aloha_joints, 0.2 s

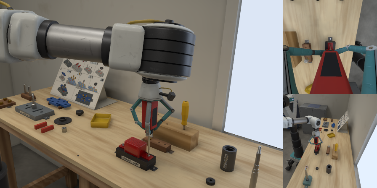R joints 87 55 -102 122 80 -79 -95, 488 -217 123, 0 -1 -100, -96 29 -1, 26, tips 0 -18 165, 18 10 166, -17 10 166. Torso joints 477. Base. Camera -67 -851 567, 60 74 -32, 78 -62 2
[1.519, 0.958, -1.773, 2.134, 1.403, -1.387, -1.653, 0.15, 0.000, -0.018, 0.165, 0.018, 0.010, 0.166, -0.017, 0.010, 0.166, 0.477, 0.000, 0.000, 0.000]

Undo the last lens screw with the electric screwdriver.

[1.508, 0.959, -1.780, 2.129, 1.392, -1.374, -1.656, 0.06, 0.000, -0.005, 0.158, 0.000, 0.000, 0.157, -0.001, 0.000, 0.157, 0.476, 0.000, 0.000, 0.000]
